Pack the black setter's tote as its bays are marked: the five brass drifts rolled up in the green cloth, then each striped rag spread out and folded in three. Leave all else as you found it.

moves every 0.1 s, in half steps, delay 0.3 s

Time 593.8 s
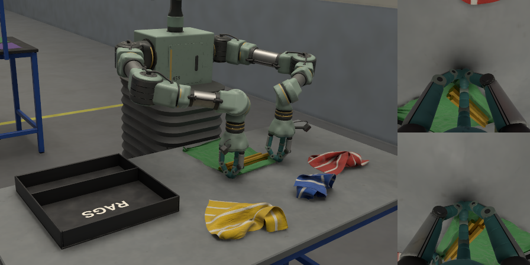C520 R532663595500600500441500581000t500497647i504505648m493504643e462593592 L576663631500600499559500419000t500503647i502493647m493497642e602592697

R497476505502500501500 L498476503
R498478503 L498480503
R498484503 L498484503
R498488503 L496488502
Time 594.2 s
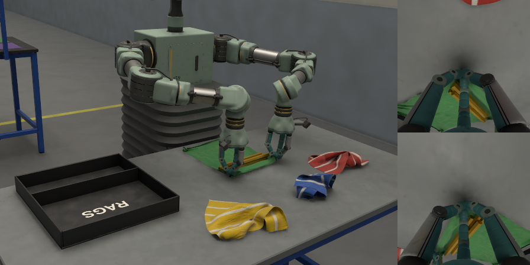C520 R532660595501600500441500581000t500497647i504505648m493504643e461591592 L576659632500600499559500419000t500503647i502493647m493497642e602590697

R498492503 Lt500482486i477518479m516508489
Lt500488491i484513487m508503495
R499496502 L499496502t500495496i492508494m501499500
Lt500499498i497505497m496495502
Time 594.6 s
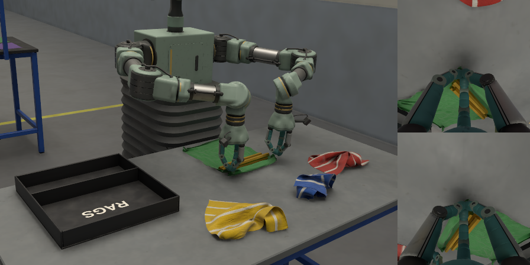C520 R531657595500600501441499581000t500497647i504505648m493504643e461589592 L575657632500600501559501419000t500503647i502493647m493497642e602589696

Li497504497
Lt500498498i497504497m497496502
hold
Lm500500501
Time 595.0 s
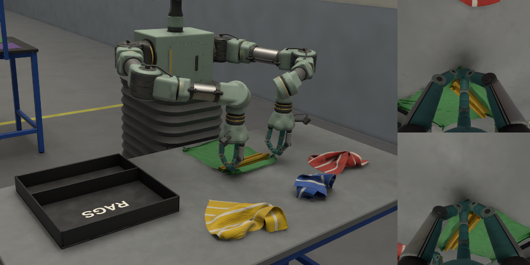C520 R531657595500600501441499581000t500497647i504506648m493504643e461589592 L575657632500600501559501419000t500505647i504494647m491496643e602588696

Lt500501500i501501500m498499502
Lm500500502
Lm501501501
Lm503502501
R497496501 Lt500506500i505497500m503502500
R496494502 L502498501i505498500
R494492501 Lt500507500i506497500m499500500
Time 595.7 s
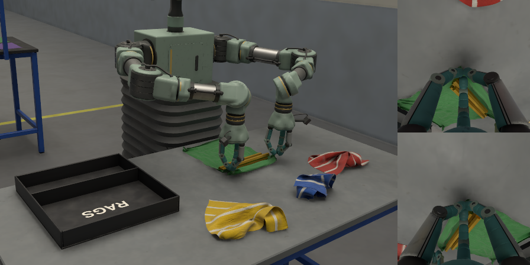C520 R531657595500600501441499581000t500497647i504506648m493504643e461589592 L575657632500600501559501419004t500508646i505494647m488492646e602588696

R494490501 L503496502t500503500i504499500
R494488501 L503496502t500504500i505498500m496498500
R494488501 L506496502
R494488501 Lt500504500i505498500m495497500
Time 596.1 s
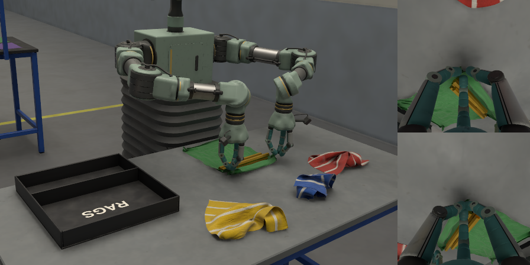C520 R531656595500600501441500581000t500497647i504506648m493504643e461589592 L576657632500600501559501419010t500514646i510492647m490494647e602588696

R494490501 L506498502i503499500
R494490501 Lt500505500i505498500m495497500
R494490501m523487481 L503496502t500503500i503499500
R494488501 L503496502t500505500i505498500m495497500
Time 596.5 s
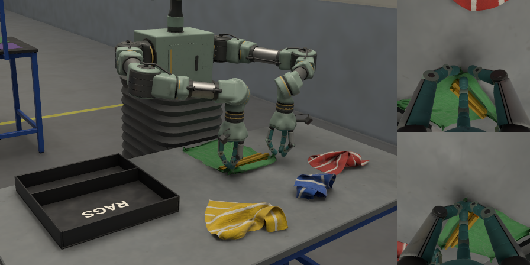C520 R530655595500600501441500581000t500497647i503506647m493504643e460588592 L577657632500600501559501419019t500518646i515490647m485491647e602588697

R494488498 L506496502497500501500
R494488498 Lt500504500i504498500m496498500
R496490499 L503498502
R496492502498500499500 L502496501t500502500i502499500m498499500
